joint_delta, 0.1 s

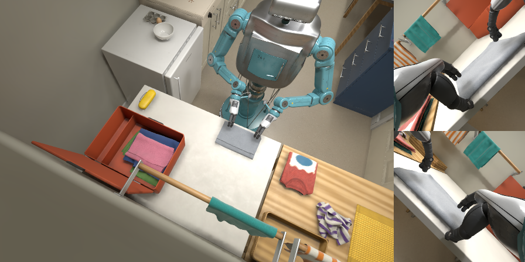R joints 17 20 -50 114 -25 -61 52, 468 -53 43, 41 7 -91, 89 16 42, 70, tips 15 4 125, 21 89 126, 4 89 125. L joints 14 32 -45 119 -18 -56 54, 469 127 44, 42 -7 -91, -89 15 -42, 69, tips 15 -5 124, 21 -89 125, 4 -89 125. Torso joints 317. Base. Camera 1135 9 1278, -38 -17 -91, -44 90 2

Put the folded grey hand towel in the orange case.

R481499499475463538525499t500500500i500500500m500500500 L479493501475463536519501t500500500i500500500m500500500 B500500500
